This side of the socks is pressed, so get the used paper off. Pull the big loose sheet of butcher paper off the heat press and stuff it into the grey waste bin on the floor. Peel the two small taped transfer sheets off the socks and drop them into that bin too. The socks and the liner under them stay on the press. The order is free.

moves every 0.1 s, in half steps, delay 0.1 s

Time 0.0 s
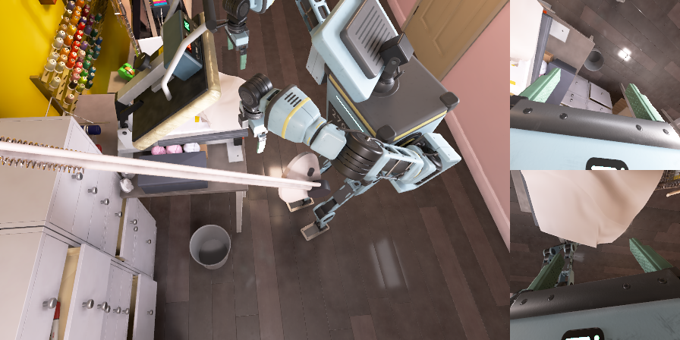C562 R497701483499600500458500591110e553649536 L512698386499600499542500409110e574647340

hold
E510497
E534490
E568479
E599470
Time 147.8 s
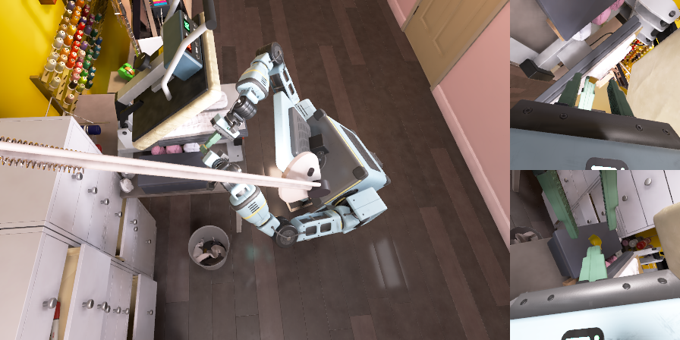C562 R469745407430553452436424509000e533717506 L469744400455548575436424510040e544766327

L494508510
L496504506
hold
hold
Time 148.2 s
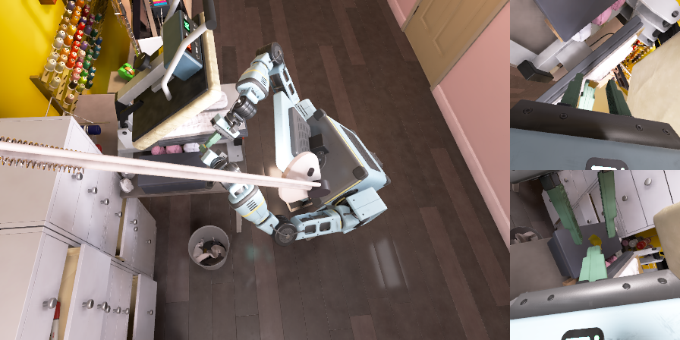C562 R469745407430553452436424509000e533717506 L468745402455548575436424510040e544767328

hold
L500500500
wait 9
L502500506500500500486
L504502510500500500473
L502502508
hold
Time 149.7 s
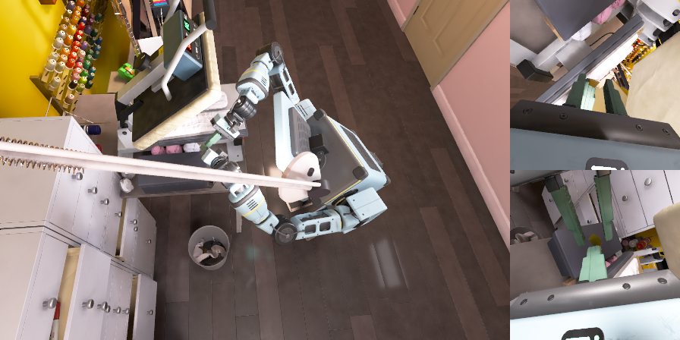C562 R469745407430553452436424509000e533717506 L468745403455548575436424510016e544767328

hold
L500500500500500500494
L500500500500500500494
hold
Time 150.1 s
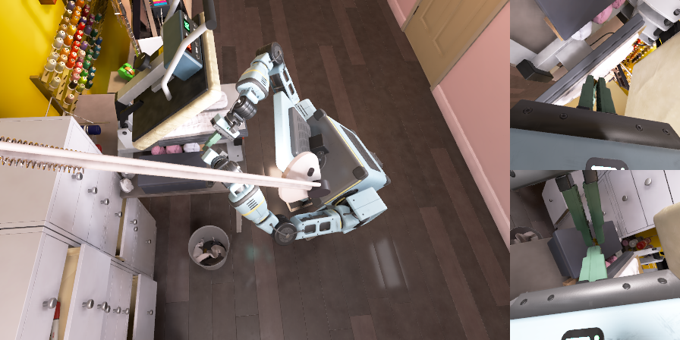C562 R469745407430553452436424509000e533717506 L468745403455548575436424510004e544767328

L502500502500500500495
hold
L500498500
hold
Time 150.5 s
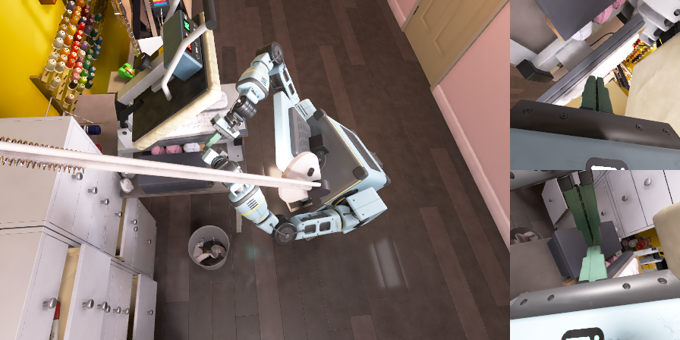C562 R469745407430553452436423509000e533717506 L468745403455548575436424510001e544767328

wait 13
R500500500500500500512
R500500502500500500521
hold
R500502504
L500500498
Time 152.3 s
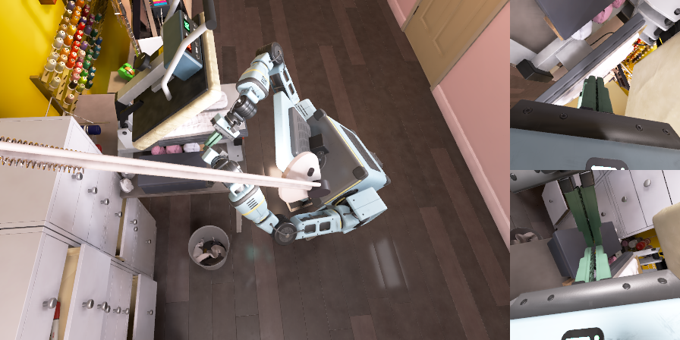C562 R469745407430553452436424509020e533717506 L468745403455548575436424510001e544767328

hold
hold
R500498500500500500509
hold
R502498502500500500505
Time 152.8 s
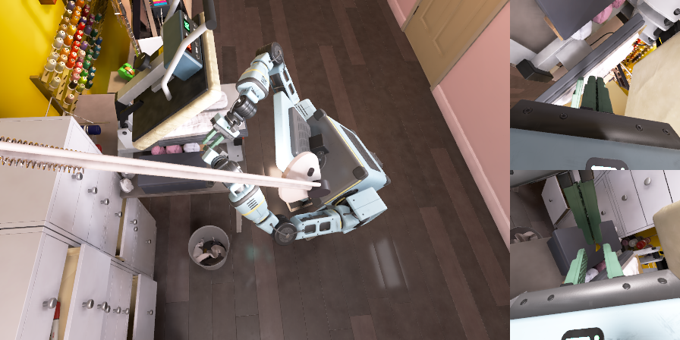C562 R469745407430553452436424509030e533717507 L468745403455548575436424510001e544767328

R508496508
R514492516500500500505
R516488518
R514488518
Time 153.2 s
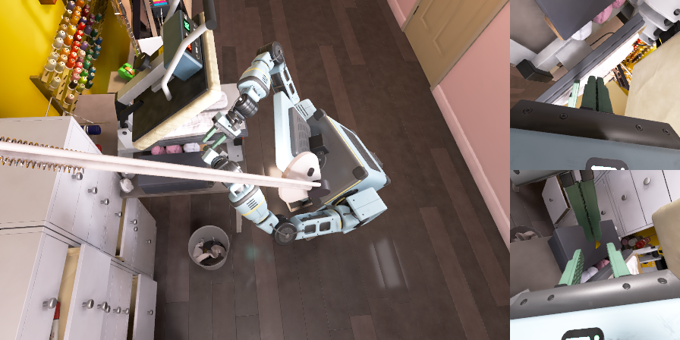C562 R471743410430553452436423509040e535719509 L468745403455548575436424510001e544767328

R510492510
hold
hold
hold
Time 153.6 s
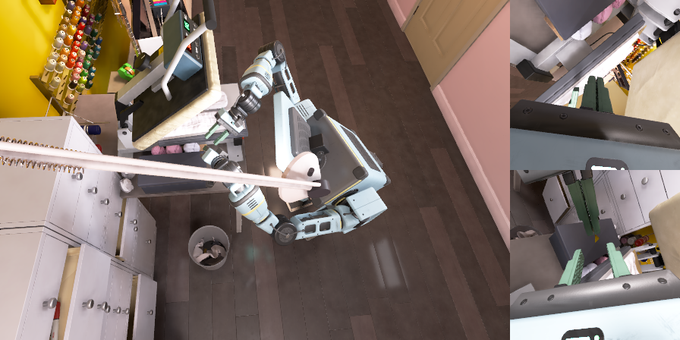C562 R473742411430553452436423509040e535719511 L468745403455548575436424510001e544767328

R504494506498504498511 L502496490
R510488516494508494522 L506492474
R518476526488514490500 L510490452
R524470536486520486500 L510496434494502502500
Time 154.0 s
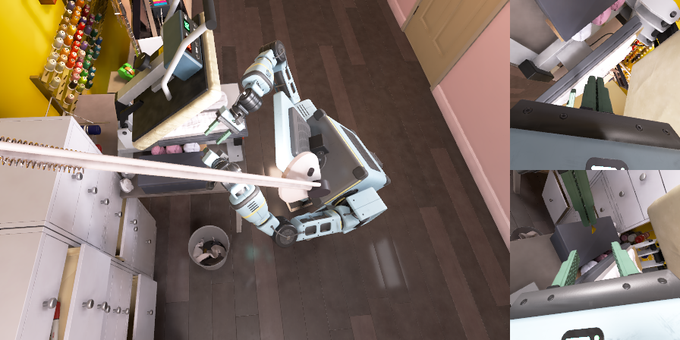C562 R475739415429554454434427517062e538720513 L469743398455548575436424509001e545767325

R524468544484524484500 L508516414484506506500
R524470554484524484500 L506538402474510512500
R520474564486524484500 L502562392464512516500
R516478570486522486500 L500578388458514518500
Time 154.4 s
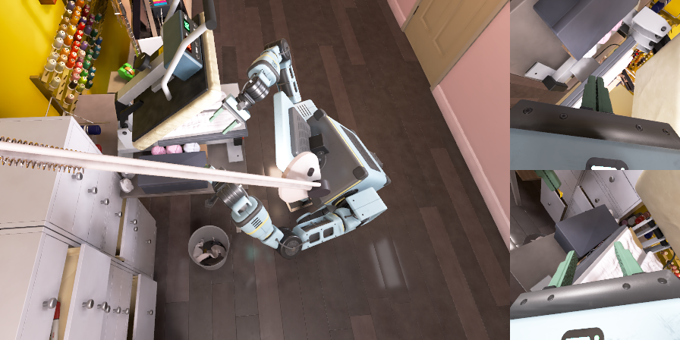C562 R480733426428557460431438537062e543722519 L470751377455557569443422527001e549769313

R514480572486522486500 L498586388456514518500
R512482574486522486500 L496592396456516518500
R512484572486520486500 L496602416456516518500
R512484568488518486500 L496616436456514518500
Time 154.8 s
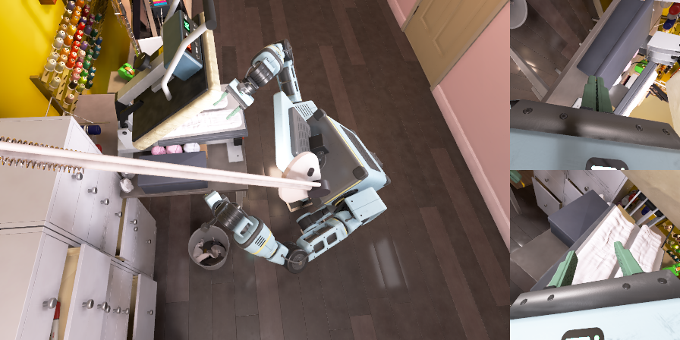C562 R483729442428560464432450554062e547729527 L470771355453571553459429557001e555776302

R508488550492514490500 L496626454458512518500
R506492532494510494500 L498632466462514518500
L498634470462514518500
R500500504 L496636472462512516500
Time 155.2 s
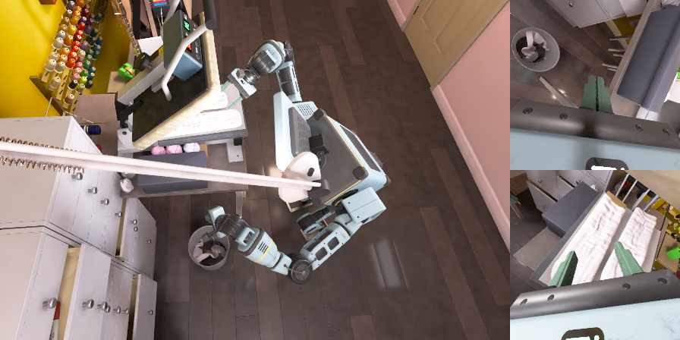C562 R485727450429562466434457561062e548733530 L469800346448577536474446580001e561790295

L494634476462512516500
L494634480464512516500
R500500500 L494632490468510514500
L492632502472510512500
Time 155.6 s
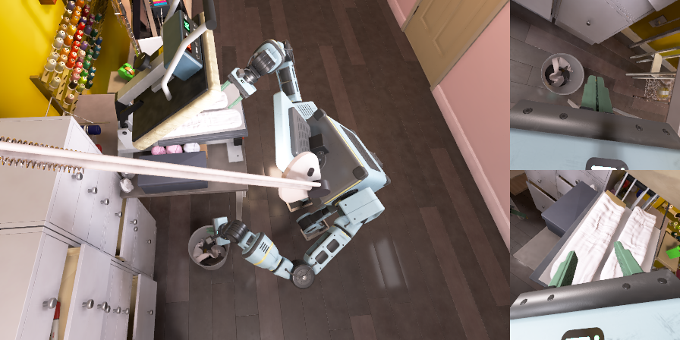C562 R485727450429562467434457561062e548733530 L468829342441578520487467593001e566802293

L490632514476510512500
L490632520476508510500
L490634522476506510500
L490630520478506510500
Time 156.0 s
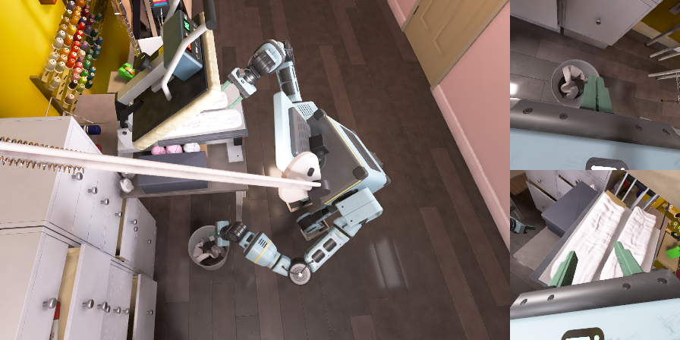C562 R485727450429562467434457561062e548733530 L466858345436576510496484599001e568815300

L492630520478506510500e500554546
L492628518480506510500e498550550
L492616516486504508500e498546554
L494608514492502504500
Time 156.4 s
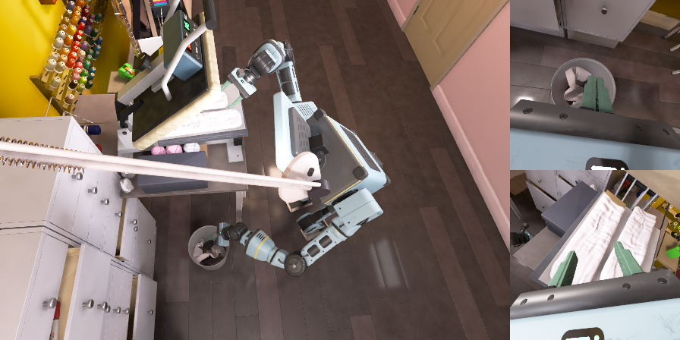C562 R485727450429562467434457561062e548733530 L464886349431573502501498600001e567827311

L496598512
L500594510498500500500
L500586510
L498580510
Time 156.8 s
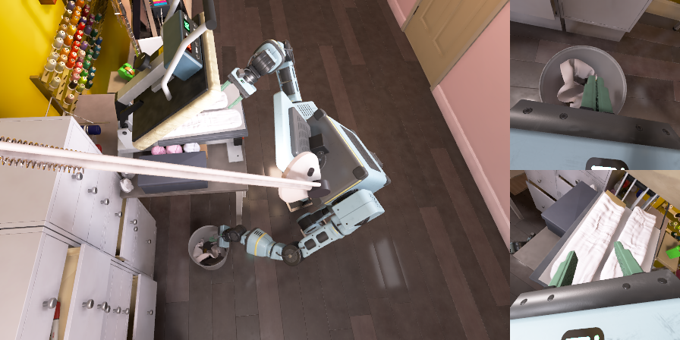C562 R485727450429562467434457561062e548733530 L464906352431572501502500600001e567834324

L498560508
L500540504
L500518500
hold
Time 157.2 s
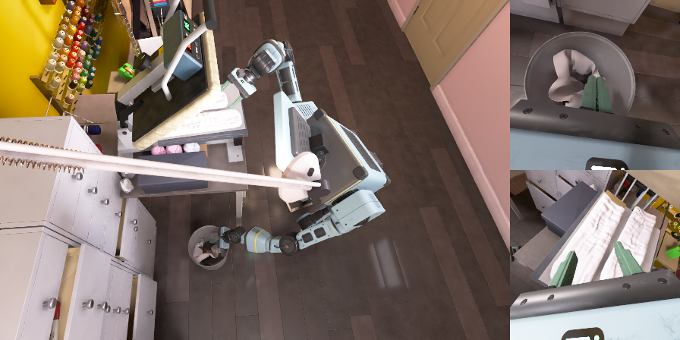C562 R485727450429562467434457561062e548733530 L464915353431572501502500600001e565836333

hold
hold
L500504500500500500510
L500508500500500500527
L500510502
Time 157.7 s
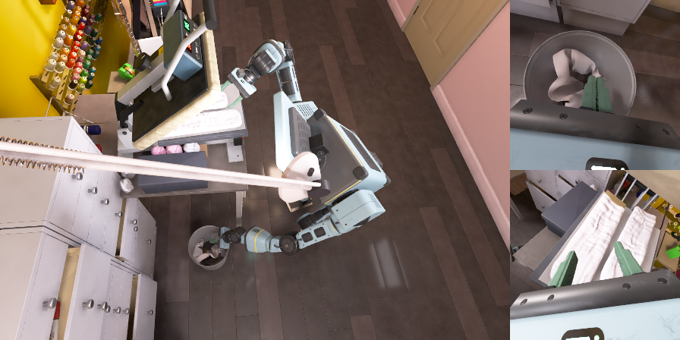C562 R485727450429562467434457561062e548733530 L464916353431572501502500600012e565836334

L500510500500500500527
L500508500
L500506500500500500519
L500504500
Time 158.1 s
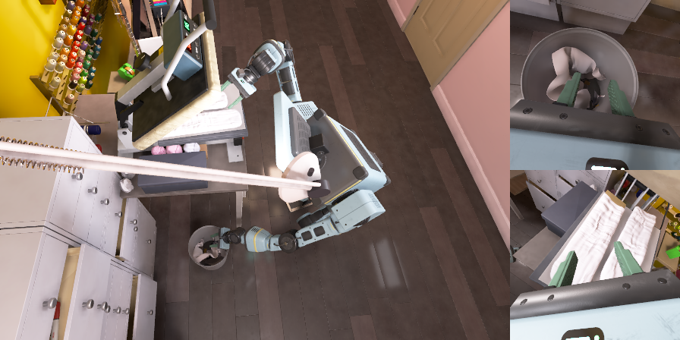C562 R485727450429562467434457561062e548733530 L464918353431572502502500600054e565836336

hold
L500498500
L500494500
L500488498
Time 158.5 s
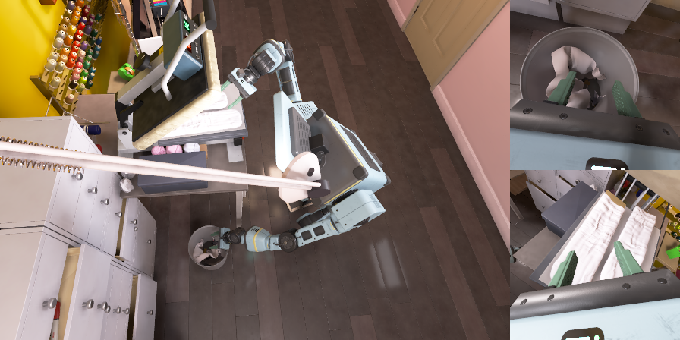C562 R485727450429562467434457561062e548733530 L464918353431572502502500600062e565836335

L500478498
L504458494e510492446
L508438490
L510428486
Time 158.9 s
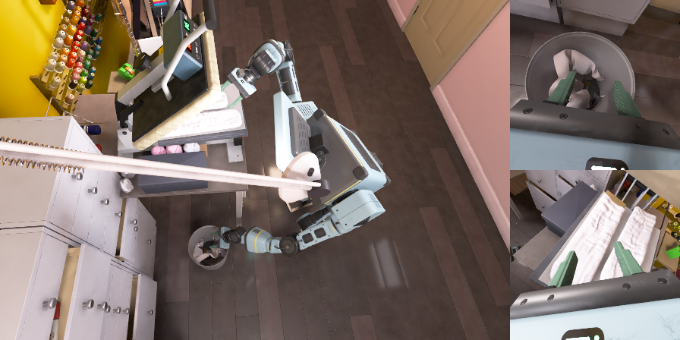C562 R485727450429562467434457561062e548733530 L464911352431572501502500600062e567835325

L510428486
L508438488
L506452492
L502474496
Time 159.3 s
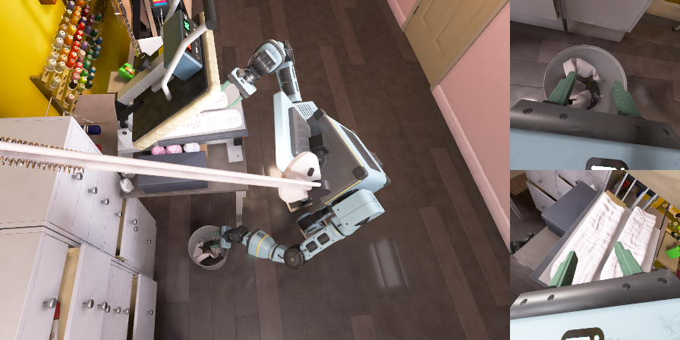C562 R485727450429562467434457561062e548733530 L466897350431572501502500600062e570832314

L500492498
hold
hold
hold
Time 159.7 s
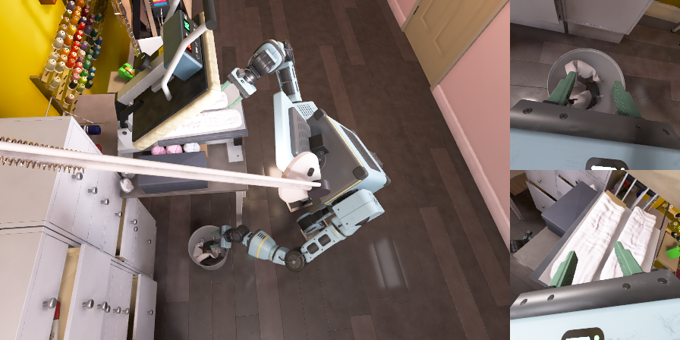C562 R485727450429562467434457561062e548733530 L467895349431572501502500600062e570831314

hold
hold
hold
hold
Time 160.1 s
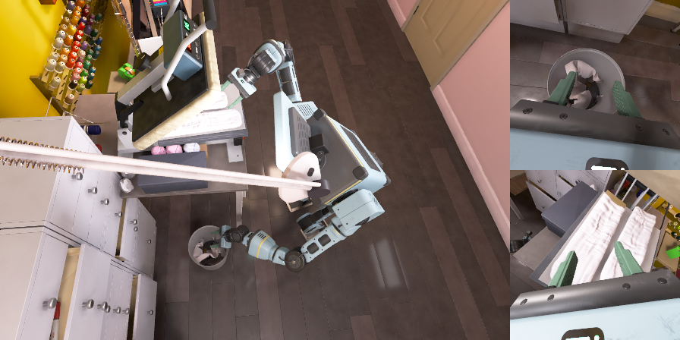C562 R485727450429562467434457561062e548733530 L467895349431572501502500600062e570831314

hold
